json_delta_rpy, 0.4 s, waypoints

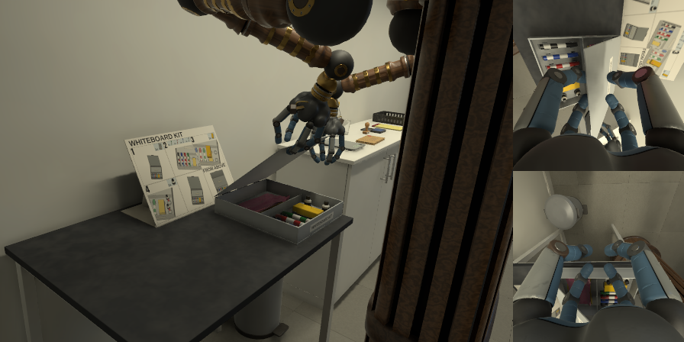R 457 -596 156, 0 1 -100, -69 72 0, 39, tips 0 -29 179, 29 0 179, 0 29 179, -29 0 179. L 403 -215 292, 49 -1 -87, 63 70 34, 51, tips 0 35 179, 35 0 179, 0 -35 179, -35 0 179. Base. Camera -205 799 560, 56 -78 -30, -80 -60 6

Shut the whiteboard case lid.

{"right": {"position": {"x": 0.0, "y": -0.3, "z": 0.3}, "thumb": {"thumb_x": 0.0, "thumb_y": -0.6, "thumb_z": -0.7}, "index": {"index_x": -0.1, "index_y": -0.1, "index_z": 0.0}, "middle": {"middle_x": 0.0, "middle_y": 0.0, "middle_z": -0.1}, "ring": {"ring_x": -0.2, "ring_y": -0.1, "ring_z": -0.4}}, "left": {"position": {"x": -58.0, "y": 1.2, "z": -86.0}, "rotation": {"roll": 0.3, "pitch": -7.6, "yaw": -0.1}, "index": {"index_x": -0.3, "index_y": 0.3, "index_z": -0.2}, "middle": {"middle_x": -0.3, "middle_y": 0.4, "middle_z": -0.2}, "ring": {"ring_x": 0.4, "ring_y": -0.1, "ring_z": -0.1}}}
